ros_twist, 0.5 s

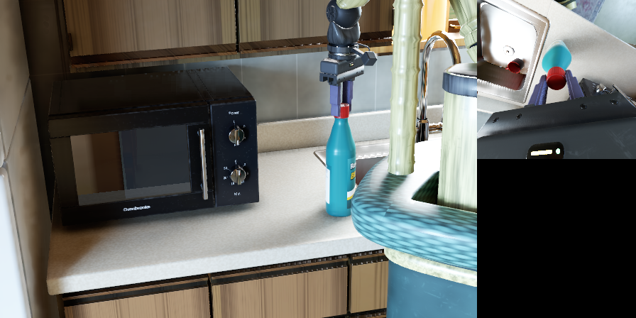R 252 417 429, 0 1 -100, -99 15 0, 34. Camera -1191 -263 913, 78 52 -35, 55 -84 -4

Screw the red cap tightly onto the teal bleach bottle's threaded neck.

twist: {linear: {x: 0.001, y: 0.000, z: -0.008}, angular: {x: 0.00, y: 0.04, z: -1.95}}
gripper: {position: 0.000}
